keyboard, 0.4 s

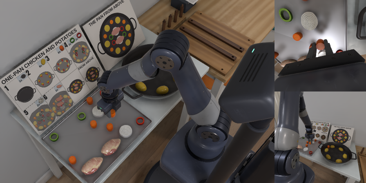R -99 1147 664, -1 100 0, 65 1 76, 28. Base. Camera 2072, 1 83 56, 100 -1 0

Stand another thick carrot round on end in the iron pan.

> r10 x2
